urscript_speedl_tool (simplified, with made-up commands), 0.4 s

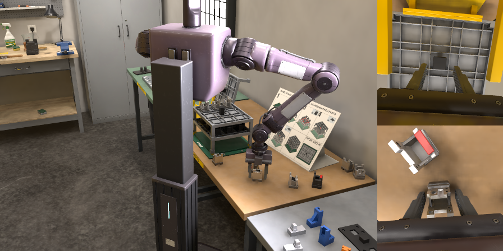R 292 883 1423, 0 100 0, 98 0 -21, 56. L 145 720 2188, 82 49 30, -34 0 94, 50. Base. Camera 906, -1 41 91, 100 2 0

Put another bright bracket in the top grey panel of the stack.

right: speedl(in_tool([-0.001, -0.001, 0.002, 0.00, 0.00, 0.00]), a=5)
right: rq_move(201)
left: speedl(in_tool([0.000, 0.000, 0.000, 0.00, 0.00, 0.00]), a=5)
left: rq_move(140)
set_base([0.000, 0.000, 0.000])
